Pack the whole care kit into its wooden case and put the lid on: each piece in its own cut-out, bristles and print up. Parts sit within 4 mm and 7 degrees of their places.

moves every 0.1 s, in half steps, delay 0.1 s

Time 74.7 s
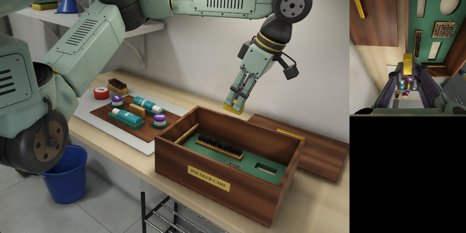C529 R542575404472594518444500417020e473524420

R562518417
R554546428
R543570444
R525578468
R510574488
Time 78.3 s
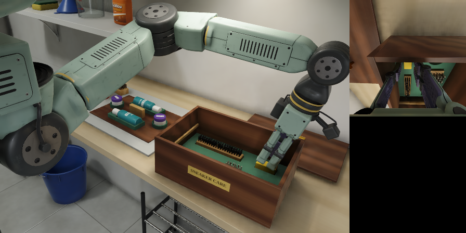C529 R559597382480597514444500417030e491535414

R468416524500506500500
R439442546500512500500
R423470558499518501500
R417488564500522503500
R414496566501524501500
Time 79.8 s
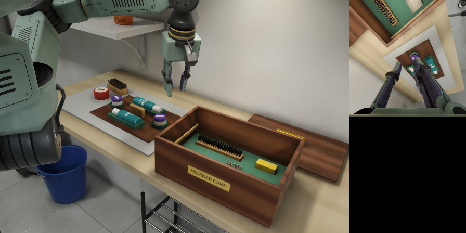C529 R500575426494597523404501471030e416533430

R414496566500536503500e398520464
R414496566500536500500e400516454
R414496566500536500500e407520453
R416494565501534501500e422516452
R417494564501534501500e432512451
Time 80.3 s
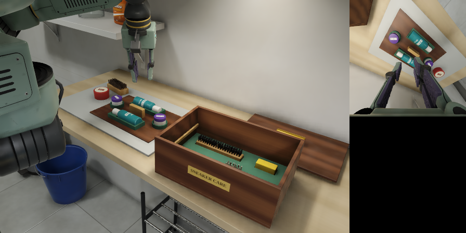C529 R475573444502597524400501506030e388538418

R417496564501532501500e443524460
R413496565501530501500
R414496566500528500500
R414496566499526501500
R414498566500524503500
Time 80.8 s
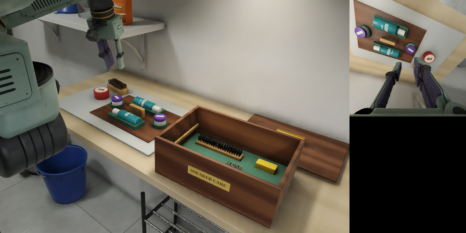C529 R452572462509597523406501535030e373546408

R417504564501520501500
R436534554501514501500
R460566542501508501500
R485578528501504501500
R499576514
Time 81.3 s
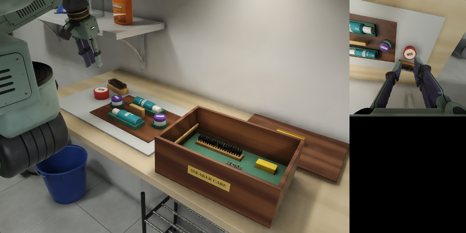C529 R433579478513597520413501550030e368555405

R505556506
R506542503
R504522502
hold
hold
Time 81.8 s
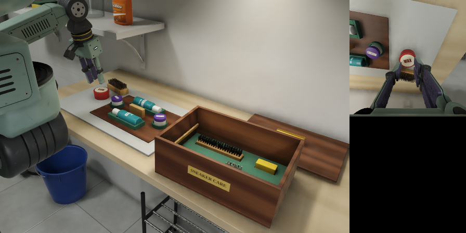C529 R433593480512597521414500550030e367562405

R500498500
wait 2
R501504501500500500540
R501510501500500500540
R501512501500500500540
R503510503500500500539
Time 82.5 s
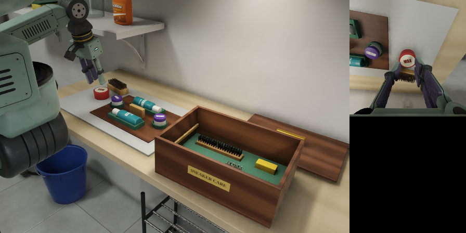C529 R433594480512597521414500550037e367563405

R503510503
R501510504
R500510503
R501510501
R501512501
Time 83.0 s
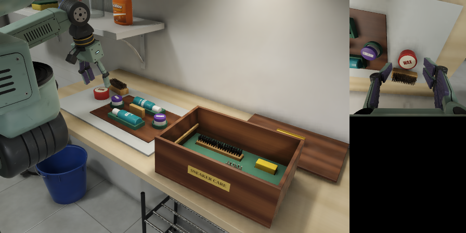C529 R434597481512597521414500550076e367564405

R503512503
R504522504
R504530507
R504530507
R503520506
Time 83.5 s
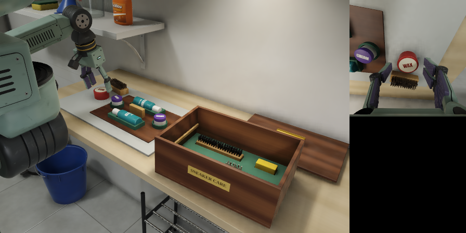C529 R434602482512597521414500550076e368566406

R501510501
hold
hold
hold
R500500500500500500460
R500500500500500500460
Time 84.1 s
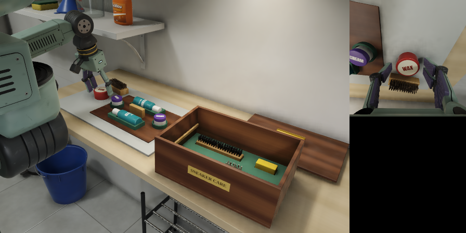C529 R435605483512597521414500550076e368568406

R500500500500500500460
R500500500500500500460
R500500500500500500460
R500500500500500500460
R500500500500500500490
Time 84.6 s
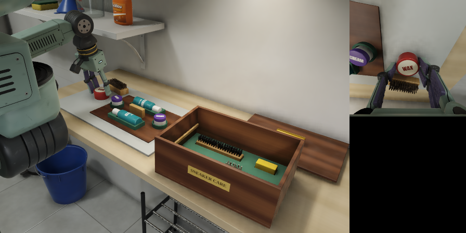C529 R435605483512597521414500550055e368568406

R500500500500500500490
R500500500500500500490
hold
R500494500
R500484500
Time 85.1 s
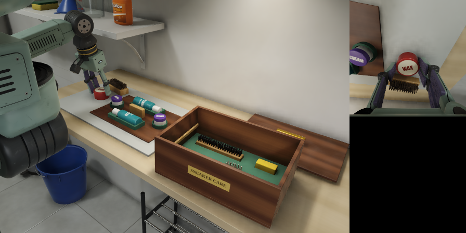C529 R435605483512597521414500550054e368568406

R500478500
R500480500
R500486500
hold
hold
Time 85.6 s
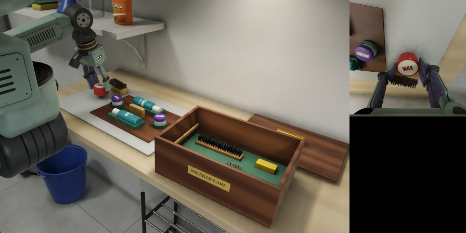C529 R435600483512597521414500550054e368565406

hold
R492478480
R489456456500502500500
R502444432501506499500
R521448420500510500500
R543458417500516500500
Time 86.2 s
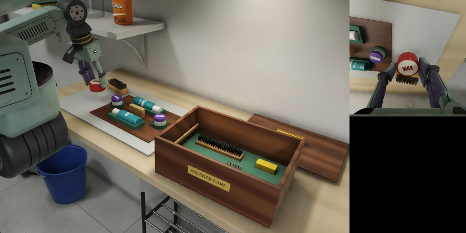C529 R434592474513597522415500552054e365562402

R560466417499522499500
R569474422499526499500
R575482428499526499500
R582486427499530499500
R579486429499532499500
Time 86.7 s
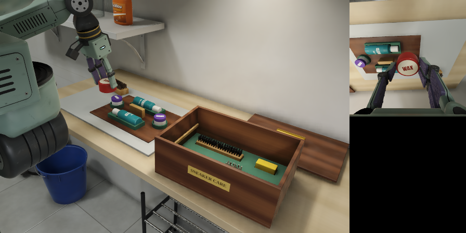C529 R450584452517597519426499568054e365558402

R579486429499534499500
R582486427500536497500
R580486428500536497500
R578484428500536497500
R578484428500536497500
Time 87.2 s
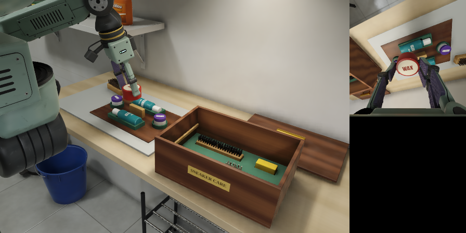C529 R472580433523596513451499587054e375555412

R577486431500536497500
R578486431500538497500
R576486432500538497500
R576486432500536497500e576476538
R576486429497536497500e584474534
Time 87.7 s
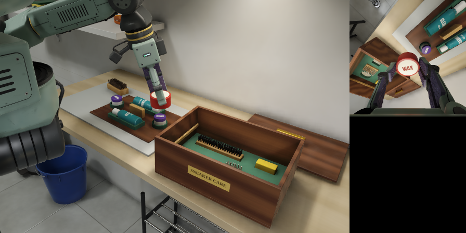C529 R494576413528596505485499599054e393549425

R576486429497536497500
R578486428500536497500
R578486428500534497500
R579484429500532497500
R579486429499530496500
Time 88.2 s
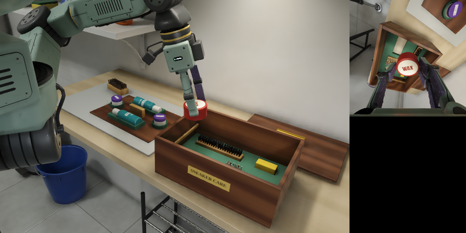C529 R515572394529596495519500598054e420542434

R576488429499528496500e599478498
R578490428500526497500e609494497
R579500429499524499500e620516494
R573522435499520499500e602518490
R563544441500516497500e581518487
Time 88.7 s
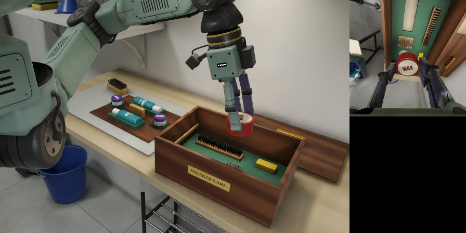C529 R537570374528595487544500590054e451540434

R544568459500508497500e550528495
R525588480
R509588495
R500574500
R499556501
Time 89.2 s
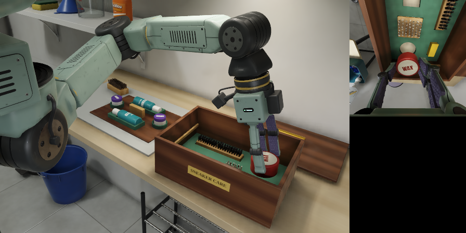C529 R547589364527595484551500586054e464548433

R499538501
R499520501
R499506501
hold
R500500500
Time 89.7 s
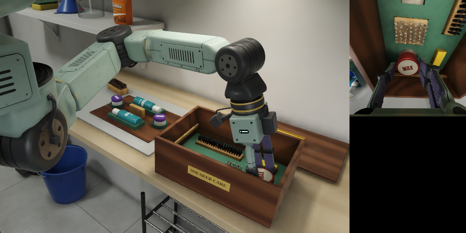C529 R547598364528595484550499586054e464552434

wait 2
R500506500
R501512501
R500514500
R499512501
R497508503
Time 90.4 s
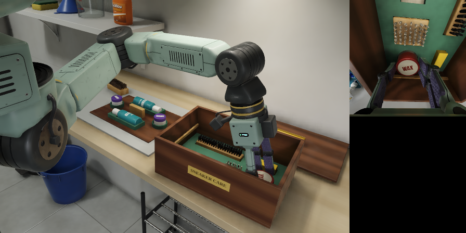C529 R547600364528595484550500586054e464553434

R497504503
R500504500504500507500
R504506496508500514500
R504512496508500512500
R503514497
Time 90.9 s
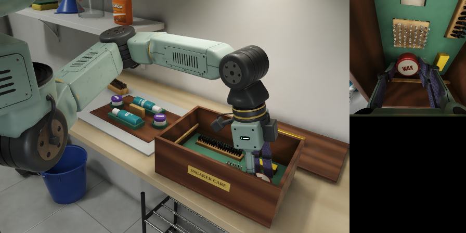C529 R547602364522597487550500586054e467552433

R500510500500500500500
hold
hold
hold
R500500500500500500510
hold
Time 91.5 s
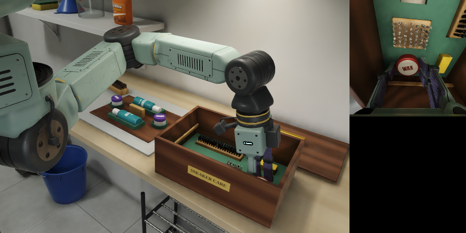C529 R548604364521597489550499586054e468552432

hold
hold
hold
hold
R500468500
R500434503
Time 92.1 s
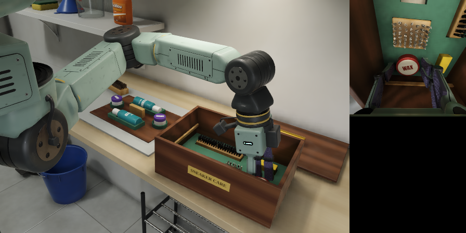C529 R548604364521597489550499586064e468552432

R491412514500498500500
R481410529499492499500
R468426551497474497500
R458446572496454493500
R450468582497442491500
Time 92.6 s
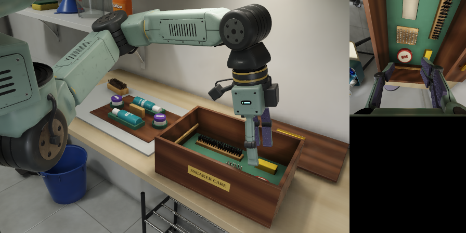C529 R544583370523597490542500591064e461543432

R452484578497440491500
R455494575499438490500
R458498569500438489500
R458500566502436490500
R460498562503438492500
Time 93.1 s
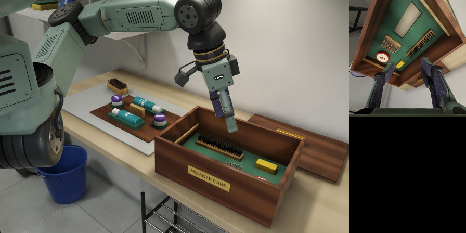C529 R531578392535594505486500599064e433539434

R462498562505438490500
R464500561506438492500
R462500560507438493500e478492494
R461498558507436493500e486498497
R462500560507436493500
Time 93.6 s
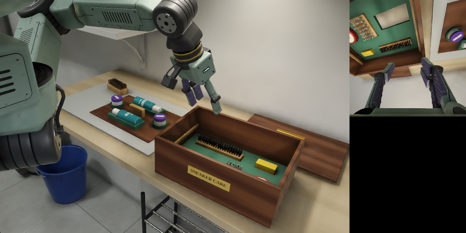C529 R520578409533590530432500574064e420534431

R461500561510436493500e492472486
R460498559510436496500e507492499
R460498559511436498500e514494501
R461500561513438499500e513480493
R458498561511438500500
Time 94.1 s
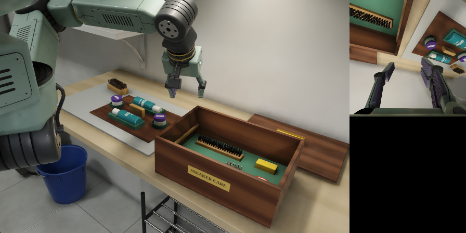C529 R509578425512585552402500521064e419531429

R457498562511438500500
R454502565511438503500
R451502570510438505500
R445504576510438505500
R439510578510442505500
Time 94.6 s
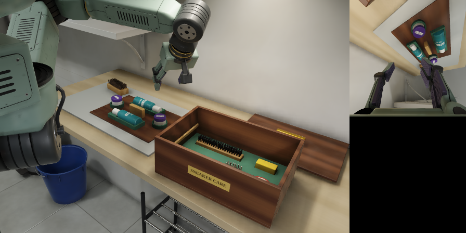C529 R496578443477579557407500463064e422524427

R436516581508448506500
R433522581507468504500e474518505
R431528581
R431534578500500500500
R431538575
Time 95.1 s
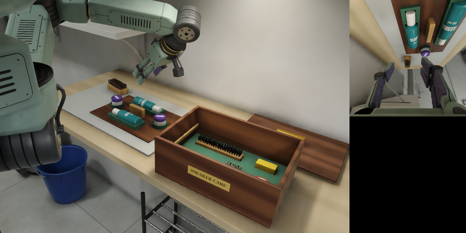C529 R478582465454574549428500431064e417527427

R434540573
R437540570
R443536562
R453530552
R465522538
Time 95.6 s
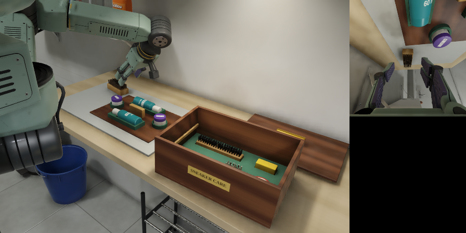C529 R460593485454574548428500431064e404532425

R474516527
R487510515
hold
hold
hold
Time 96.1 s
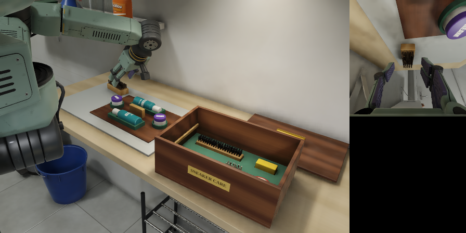C529 R454596491454574549427500432064e401534425

R491516511500500500494
R482534522e493526507
R475542526
R476538525
R485524516
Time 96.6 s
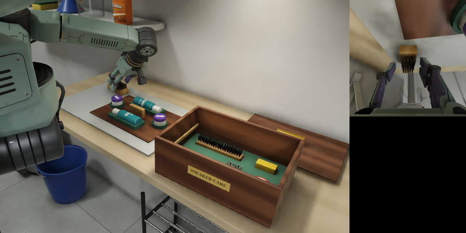C529 R450603495454574548427500431058e400538426

R493510507
R499502501
hold
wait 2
R500500500500500500460
R500500500500500500460
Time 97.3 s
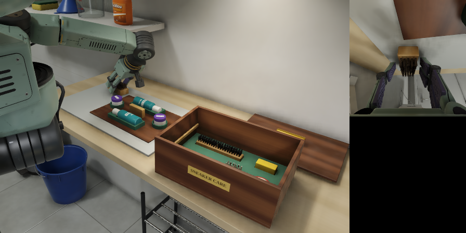C529 R449606497454574549427500432058e399540426

R500500500500500500460
R500500500500500500460
R500500500500500500460
R500500500500500500490
R500500500500500500490
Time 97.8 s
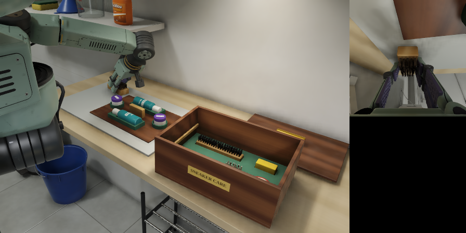C529 R449606497454574549427500432038e399540426

R500500500500500500490
hold
hold
R500494500
R500486500
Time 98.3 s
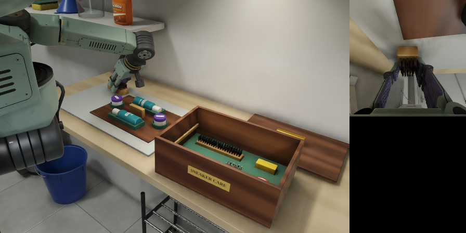C529 R449606497454574549427500432037e399540426

R500484500
R500490500
hold
hold
R512494478
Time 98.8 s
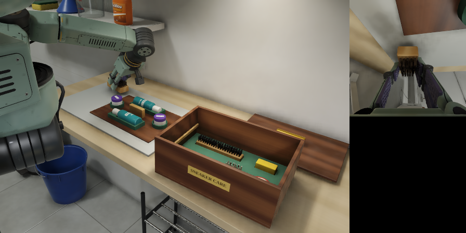C529 R449603497454574549427500432037e399539425

R519490453
R492486436
R460486433
R433486440e432484451
R421490450
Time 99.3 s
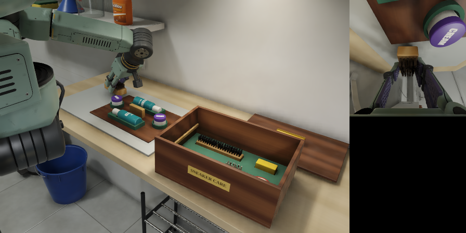C529 R447601484455574549427501432037e393535420

R418494459499498501500
R419496463e430508442
R429500468e432532451
R446508474e452524460
R469518485e474514478
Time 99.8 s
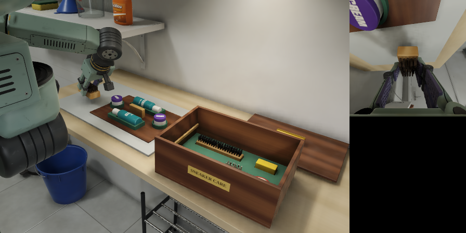C529 R426599473454574549427500432037e374536405

R489524497
R497524500
R500520500
R501514499
R501510499
